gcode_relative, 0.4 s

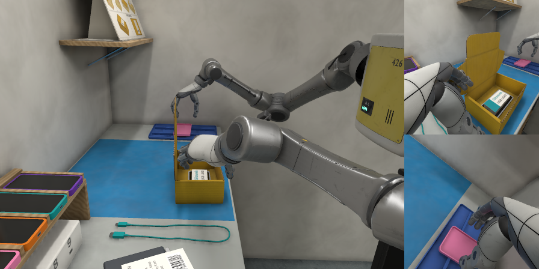R 667 -499 956, -1 1 -100, 100 2 -1, 63, tips 12 11 134, 25 91 136, 6 91 135, -11 91 132. L 567 96 1001, -14 -59 -80, -90 41 -15, 91, tips 10 2 134, 25 -105 135, 7 -105 135, -12 -105 131. Base. Camera 591 745 1316, 0 -94 -34, -100 -1 3

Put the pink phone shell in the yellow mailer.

T1 G91 G1 X11.9 Y-35.6 Z-23.5 A-0.1 B-0.3 C-0.8 S63.4
T2 G91 G1 X0.2 Y-0.7 Z0.0 A0.2 B0.0 C0.0 S91.5
